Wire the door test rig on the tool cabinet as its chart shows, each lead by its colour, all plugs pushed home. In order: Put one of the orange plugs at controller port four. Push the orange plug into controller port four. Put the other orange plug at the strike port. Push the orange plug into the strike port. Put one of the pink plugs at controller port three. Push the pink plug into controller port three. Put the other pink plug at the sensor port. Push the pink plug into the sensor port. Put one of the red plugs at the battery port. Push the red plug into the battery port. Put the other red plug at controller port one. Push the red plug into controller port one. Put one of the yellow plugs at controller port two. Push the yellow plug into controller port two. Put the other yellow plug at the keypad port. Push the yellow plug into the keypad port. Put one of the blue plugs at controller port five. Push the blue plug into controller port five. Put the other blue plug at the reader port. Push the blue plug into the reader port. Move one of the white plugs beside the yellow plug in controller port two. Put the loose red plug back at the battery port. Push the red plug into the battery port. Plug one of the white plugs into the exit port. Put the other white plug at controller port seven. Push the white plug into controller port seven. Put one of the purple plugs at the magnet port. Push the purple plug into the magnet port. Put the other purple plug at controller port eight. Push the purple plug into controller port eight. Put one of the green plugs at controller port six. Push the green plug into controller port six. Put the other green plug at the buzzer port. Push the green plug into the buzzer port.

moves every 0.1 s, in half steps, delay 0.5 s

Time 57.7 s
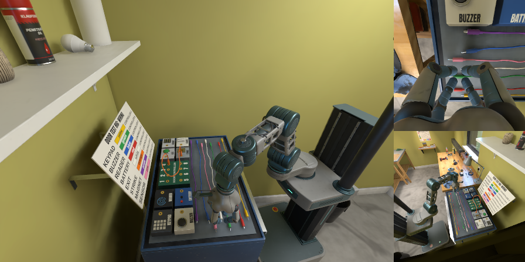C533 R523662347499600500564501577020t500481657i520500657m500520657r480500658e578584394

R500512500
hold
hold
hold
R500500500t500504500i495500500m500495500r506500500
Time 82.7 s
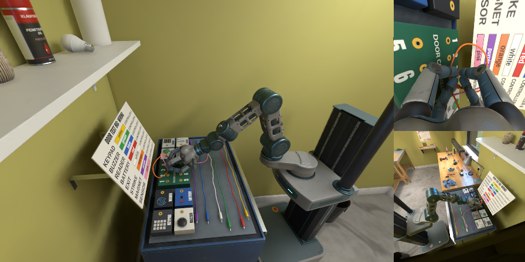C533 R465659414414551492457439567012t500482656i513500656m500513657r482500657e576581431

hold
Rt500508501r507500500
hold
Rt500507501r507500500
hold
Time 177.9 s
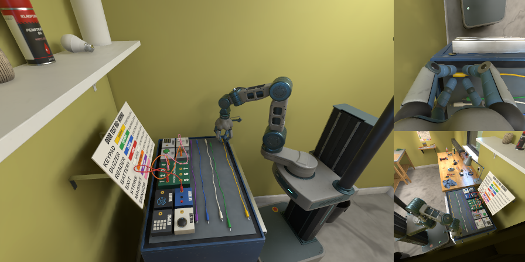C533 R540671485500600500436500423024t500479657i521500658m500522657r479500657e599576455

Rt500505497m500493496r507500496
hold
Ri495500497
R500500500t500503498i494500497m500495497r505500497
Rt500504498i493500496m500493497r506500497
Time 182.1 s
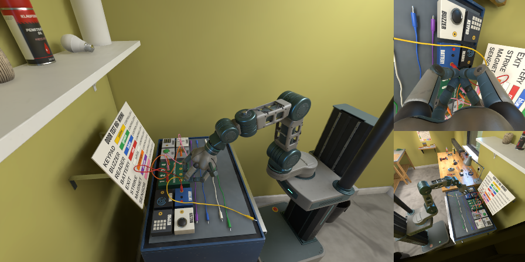C533 R489643377443582491429457556007t500488656i512500656m500514656r487500656e593577410

R444536462498502530500
R473538478500502521500
R500538492
R511532501499500504500
R509520504
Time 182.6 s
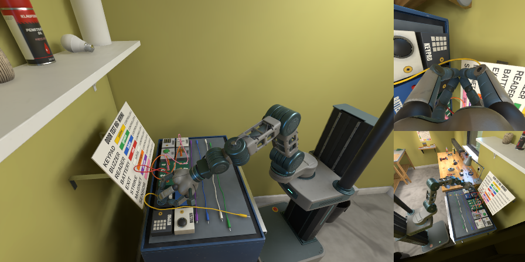C533 R465648357421560491450444566007t500488656i512500656m500514656r487500656e578583394

R505510503
R502504501
hold
hold
hold
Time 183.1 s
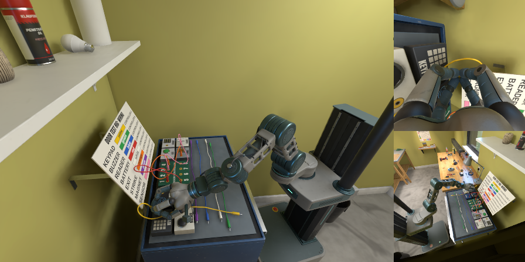C533 R461657353414550492458439567007t500488656i512500656m500514656r487500656e572589386

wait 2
R503504503
R505510503
R505512503
R505512503
R506510500
R506508500
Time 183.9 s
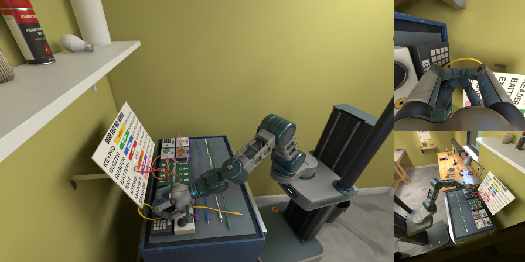C533 R461658353414550492458439567007t500488656i512500656m500514656r487500656e572589386

hold
hold
R504506501
R504508501
hold
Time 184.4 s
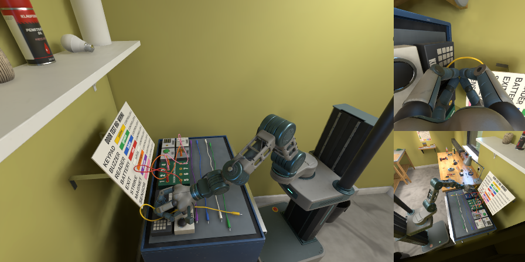C533 R463660354414550492458439567007t500488656i512500656m500514656r487500656e572589386

hold
hold
hold
hold
Rt500518488r530500478
Rt500496500i475500483m500476484r493500499
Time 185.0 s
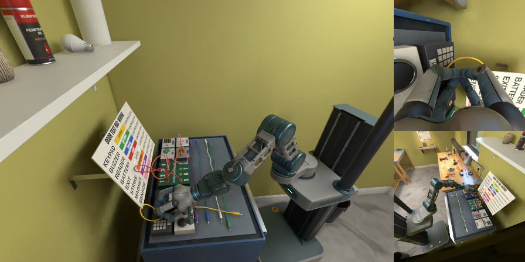C533 R463660354413549491459439567007t500488656i512500656m500514656r486500656e572590386

Rt500494500
Rt500492500
Rt500497501r494500501
Rt500502500r500500501
Rt500504500r502500501
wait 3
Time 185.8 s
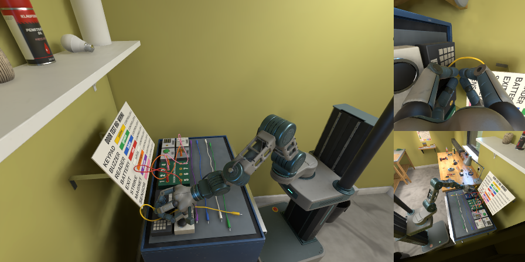C533 R463661354413549491459439567012t500483656i512500656m500514656r481500654e572590386

hold
hold
hold
hold
R502498501
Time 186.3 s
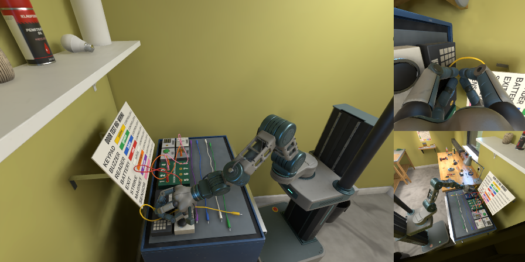C533 R463661354414549491458439567010t500485656i512500656m500514656r482500656e572590386

R506496500501502498500
R511494501501500496500
R515492500501500496500
R515494502501500496500
R515496500501500496500
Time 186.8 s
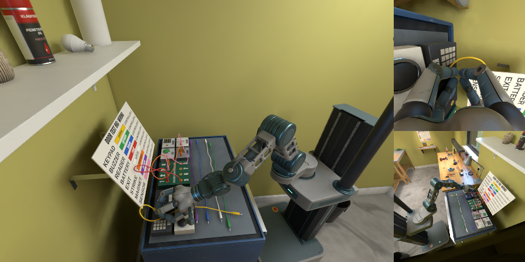C533 R463661354414550492458439567010t500485656i512500656m500514656r482500656e572590386

R513498501501500496500
R511500501
R506500500499500498500
R502500501
hold
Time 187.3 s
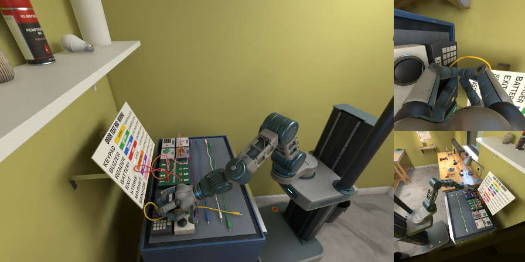C533 R466660354415553492456440567010t500485656i512500656m500514656r482500656e574588387

hold
hold
hold
hold
Rt500505502r507500500
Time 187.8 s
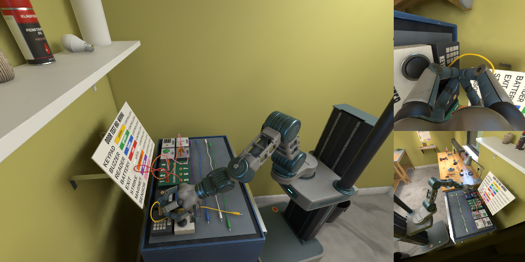C533 R468660354417554492455441567010t500485656i511500655m500514656r482500656e576587387

Ri481500487
Rr507500500
Rr506500500
Rr504500501
Rr502500501
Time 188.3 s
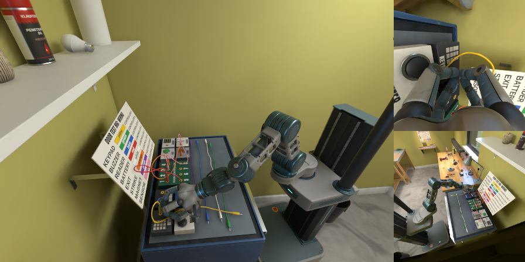C533 R468660354417555492455441567011t500485656i510500655m500515656r482500656e576587387

hold
hold
hold
hold
R500502500
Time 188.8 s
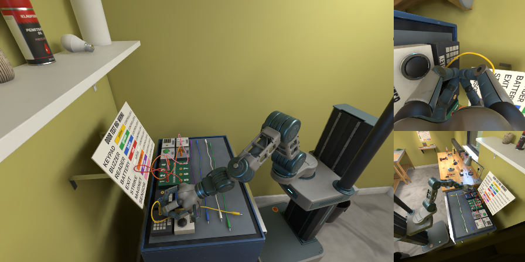C533 R468660354417555492455441567008t500488659i511500655m500515656r489500657e576587387

R500504500
R501506502
R501508502
R499510502
R498508501
R500508500
R500508500
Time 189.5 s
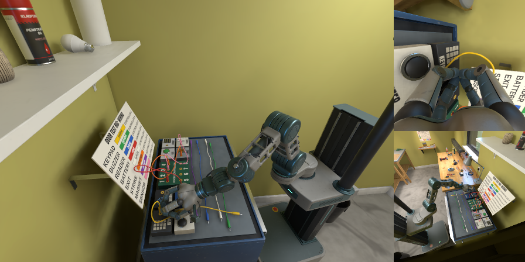C533 R468660354416554492455441567008t500488659i510500655m500515656r489500658e576587387

hold
hold
R499502502
R499498502
hold
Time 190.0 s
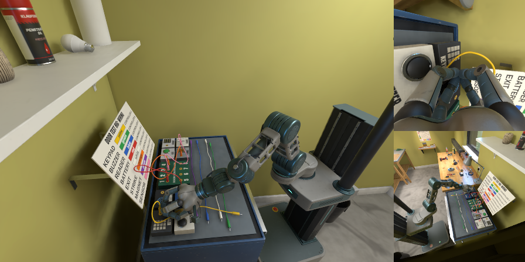C533 R468661354416554492455441567008t500488659i510500655m500515656r489500658e576587387

hold
R500500500
hold
hold
Rt500501500i490500495m500487493r501500500
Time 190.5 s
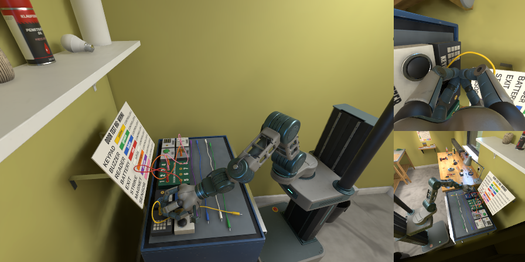C533 R468661354417555492455441567008t500488659i510500654m500515656r489500658e576587387

R499500502t500501500i501500500m500499500r499500500
Rt500498500i502500500m500502500r498500500
Rt500496500i504500500m500505500r496500500
Rt500488499i511500501m500512500r489500500
Rt500488499i511500502m500510501r488500500
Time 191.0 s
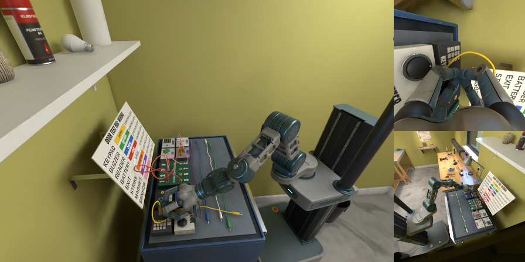C533 R468661354417555492455441567008t500488659i510500654m500515656r489500658e576587387

Rt500492499m500505501
Ri505500501
Ri503500501
Rr500500499
Rt500499500
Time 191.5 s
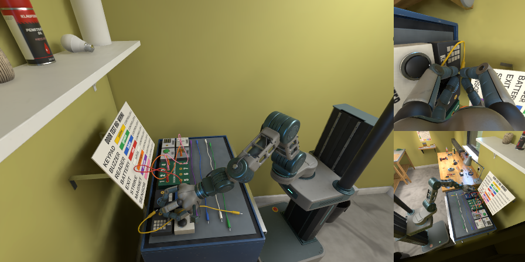C533 R468661354417555492455441567022t500480659i517500655m500522657r482500658e576587387

hold
R502498499
R502494499t500498500
R500490500501500498500
R496490499501500489500t500500499
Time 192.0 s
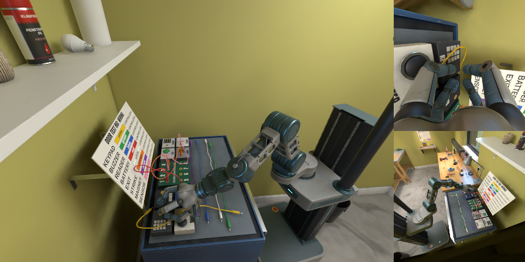C533 R468660354417555492455441567030t500476658i524500657m500524657r475500658e576587387

R492490500501500481500t500501500
R488492501502500470500
R484494500504500462500
R479498500504500455500
R481502497503500460500
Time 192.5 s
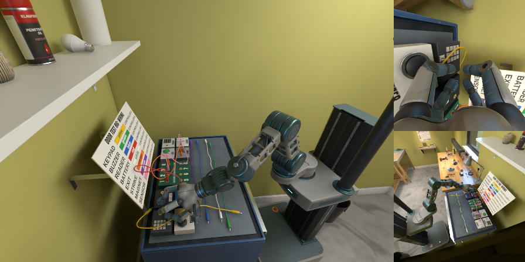C533 R468659354418556492454441567031t500474657i524500657m500524657r476500657e576587388

R484506500501500466500
R490506501500500477500
hold
hold
hold
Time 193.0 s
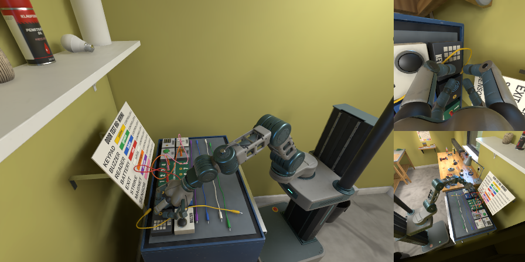C533 R465659354439579495438457565030t500475657i524500657m500524657r476500657e569591388

hold
R502494499t500505500i496500500m500495500r504500500
R508486500
R517472501i496500500r504500500
R528460503499500498500t500506498i492500497m500491497r508500497
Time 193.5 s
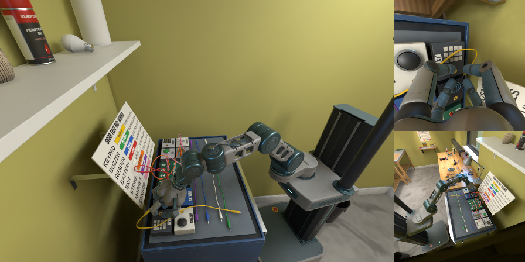C533 R464660354450587495432465565030t500475658i524500657m500524657r476500657e561598387

R545454504498500494500t500501500i499500500m500499500r501500500
R564454507495502489500
R586462509491504482500t500498501
R602470515489506474500m500502501r499500501
R611480517488506472500
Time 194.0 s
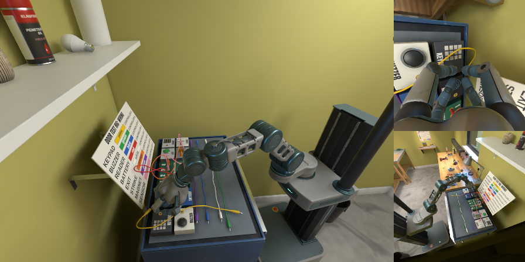C533 R466656354450587495433465565021t500480657i520500657m500520657r480500657e563596387

R615488518489508474500
R617500519492512477500
R618510521495514481500
R618516521498516484500
R616520521500518484500
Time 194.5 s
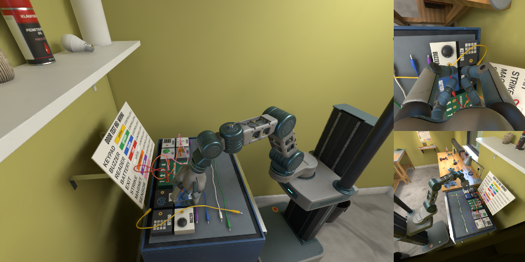C533 R487646357463592490431479569019t500481657i519500657m500519657r480500657e574585394

R612528521504518478500e554492529
R603536519509516473500e532498516
R579544515512512470500
R557546509514508469500
R530536504511504478500
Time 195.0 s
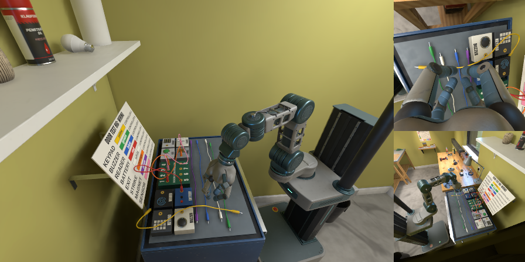C533 R518647362476596488437494578019t500481657i520500657m500519658r480500657e594577405

R511524503
R505510503501500496500
hold
hold
hold
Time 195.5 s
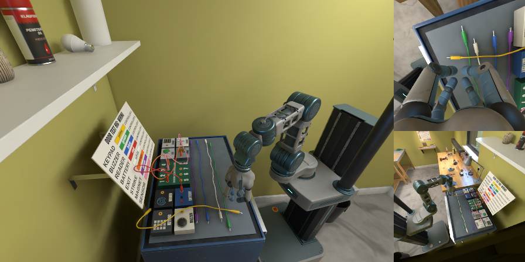C533 R540658367498600499446499584019t500481657i520500657m500519658r480500657e601576407

R500500500
hold
hold
R499510490t500497500i503500500m500503500r497500500
R496522478
R495534468r498500500
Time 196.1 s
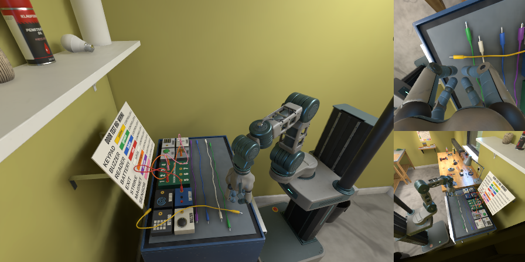C533 R541660367500600500446500584019t500481657i520500657m500519658r480500657e599576406

R494538464499500502500
R497536474
R499530488
R499520496500500500500
R499512498
R500506500
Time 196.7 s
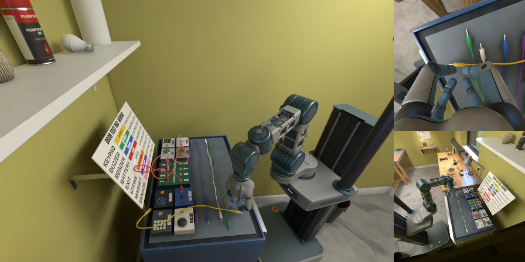C533 R540665362501600500446500584025t500478657i522500657m500522658r478500657e596577403

hold
R500500500
hold
hold
R501500502t500505500i496500500m500495500r505500500
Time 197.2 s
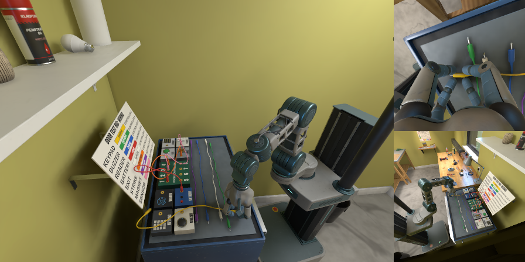C533 R540671359500600500446500584025t500478657i522500657m500522658r478500657e593578399

hold
R499500502t500505500i496500500m500495500r505500500
Rt500505500i496500500m500494500r505500500
Rt500501500i496500501m500494500r501500500
Rt500505497i493500497m500492496r508500496
R500500500t500506497i493500496m500492495r509500495
Rt500505497r508500496
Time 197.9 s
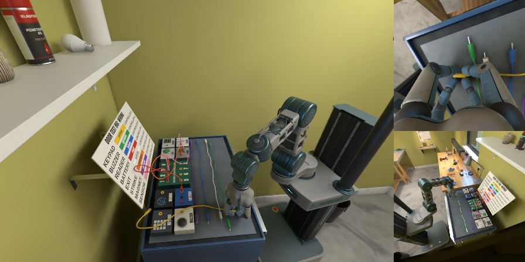C533 R540671360500600500446500584019t500481658i520500657m500519658r481500658e593578399

Rm500495497r505500498
Rt500503499
R500500500i495500498m500495498r506500498
Rt500504498i494500497m500493497r507500497
R500498500t500505498i493500497m500492496r508500496
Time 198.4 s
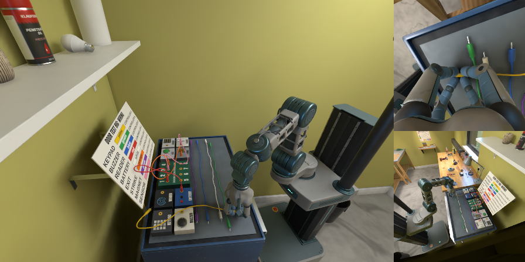C533 R540671360500600500446500584011t500485657i516500657m500514657r485500657e593578399

R500496500t500506497i492500496m500491495r509500495
R500496500i491500495m500490494r510500494
Rt500507496i489500494m500489493r511500493
R500498500t500508496i488500494m500488493r513500493
Rt500509495i487500493m500486492r514500492
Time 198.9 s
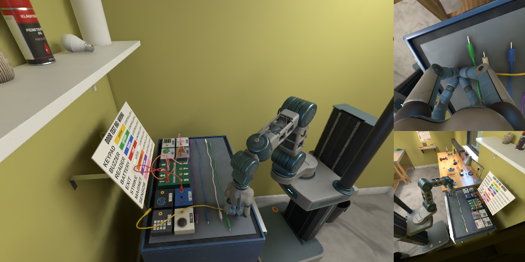C533 R540671360500600500446500584007t500487656i514500655m500512656r487500656e593578399

hold
R500498500t500510495i485500492m500484491r516500491
R500492500t500511494i484500491m500483490r517500490
R502478501499500502500t500512493i483500490m500482489r518500489
R507458502497500505500i482500489m500481488r519500488
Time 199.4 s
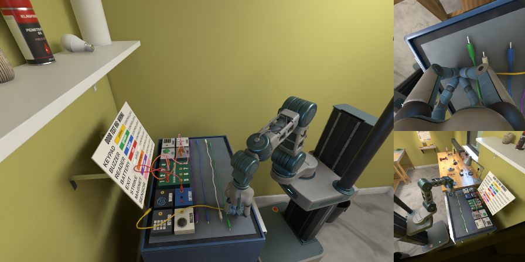C533 R540670360500600500446500584006t500487656i514500656m500512656r487500656e594578399

R513436503496500507500t500513492i481500488m500480487r520500487
R518418503493500510500t500514492i479500488m500479487r521500487
R522406504490500515500i478500487m500478486r522500486
R524402506490500517500t500515491i477500486m500477485r523500485
R526400505490500515500t500516491i477500485m500476484r524500484
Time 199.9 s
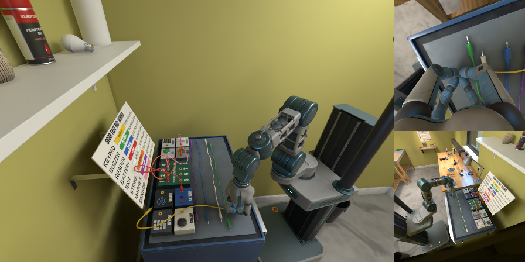C533 R540667360499600499446500584006t500487656i514500656m500512656r487500656e595577400

R528402503490500515500t500517490i476500484m500475483r525500483
R531402506489500513500t500518489i475500483m500474482r526500482
R535402505491500513500i474500482m500473481r527500481
R533404507491500513500t500519488i473500481m500472480r528500480
R535404505491500513500t500520488i472500480m500471479r529500479
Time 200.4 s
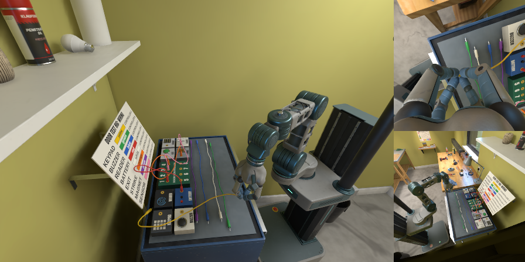C533 R545643361486599491446500584006t500487656i514500656m500512656r487500656e609576410

R535404507491500513500t500520487i471500479m500470478r530500478
R535406507491500513500t500521486i470500478m500469477r531500477
R535412507491500513500t500522486i469500477m500468476r532500476
R535418507491500511500
R537426506492500508500t500523485i467500475m500466474r534500474
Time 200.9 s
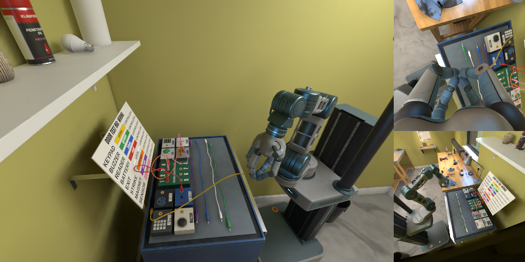C533 R553617362473594481446502584006t500487656i514500656m500512656r487500656e623579416

R537432506492500508500
R537436506492500508500t500524484i466500473m500465472r535500472
R539436506490500507500t500525483i465500472m500464471r536500471
R537438504491498507500t500525482i464500471m500463470r537500470
R535442505491498507500
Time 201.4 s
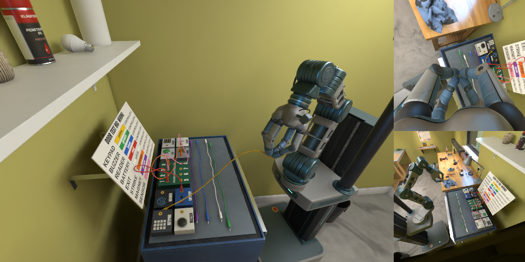C533 R563593364463589472445504584006t500487656i514500656m500512656r487500656e634581411

R530452504493500506500
R521466502495500504500
R511480501
R502492501498500501500
R500498500
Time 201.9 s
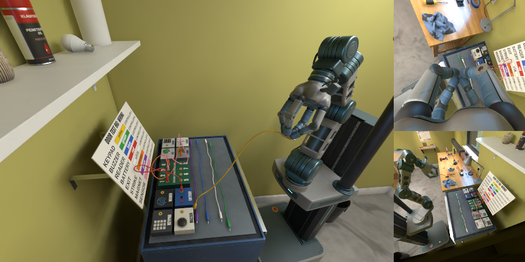C533 R573576365457583465444506583006t500487656i514500656m500512656r488500656e636581410

hold
hold
hold
hold
hold
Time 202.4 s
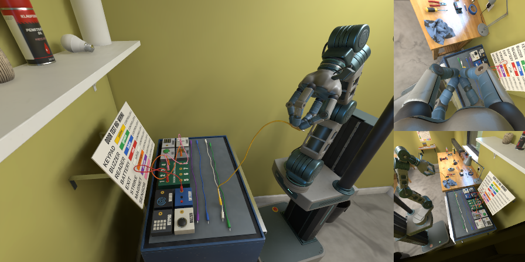C533 R577569366455581462444508583006t500487656i514500656m500512656r488500656e636580408

hold
hold
hold
hold
R500496500499500502500
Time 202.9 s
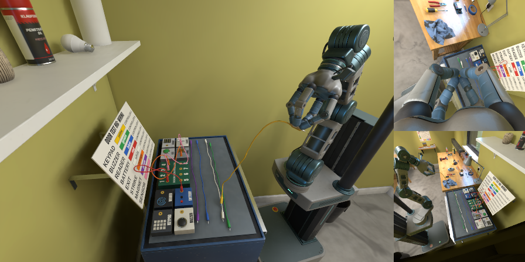C533 R577570366455581462444508583006t500487656i514500656m500512656r488500656e636580408

R499492498497500503500
R497486497495500505500
R495482495492500508500
R496480495491500511500
R496480495491500511500
R496484495494498508500
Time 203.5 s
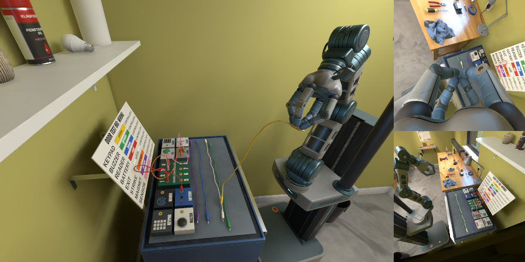C533 R577569366454580461444508583006t500487656i514500656m500512656r488500656e636580408

R497490497495498505500
hold
hold
R500498500
hold
